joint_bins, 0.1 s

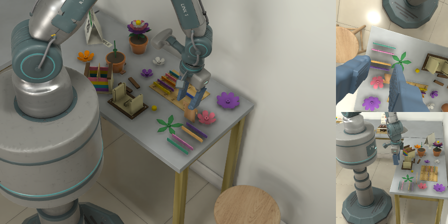R joints 22 35 125 19 26 -51, 423 -118 909, -4 17 -99, -20 96 17, 34. Torso joints 261. Camera -303 -1030 2058, 41 56 -72, 82 -57 3

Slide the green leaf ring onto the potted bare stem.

122 135 127 140 127 117 96 128
